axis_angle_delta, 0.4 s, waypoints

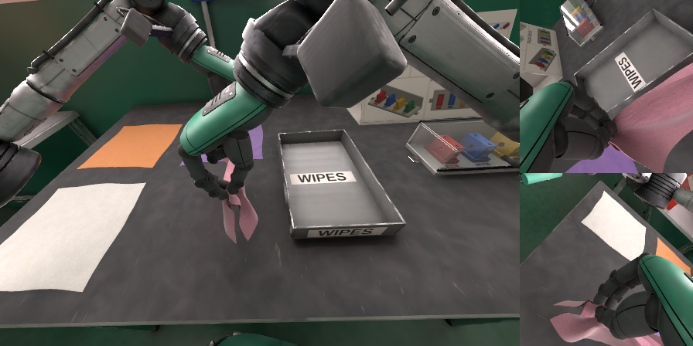R 366 106 155, 0 0 -100, -20 98 0, 0, tips 15 42 123, 23 54 125, 6 53 124, -10 43 56, -22 42 51. L 555 151 154, 0 1 -100, -21 98 1, 0, tips 21 -54 119, 16 -62 126, 5 -41 118, -10 -43 56, -22 -42 51. Base. Head 12 28. Camera 224 19 341, 68 18 -71, 20 -98 -6

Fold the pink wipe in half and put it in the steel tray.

right position: 0.8 -0.8 -0.2; thumb: 0.2 1.7 -0.7; index: -0.2 -0.7 -0.3; middle: -0.1 -0.7 -0.4; ring: -0.1 0.0 0.0; little: 0.1 -0.1 0.0
left position: 0.9 -0.8 -0.2; thumb: -0.1 -2.1 -1.3; index: 0.3 2.5 -1.0; middle: -0.1 0.3 -0.2; ring: 0.0 0.0 0.0; little: 0.0 0.0 0.0
base: 0.0 0.0 0.0
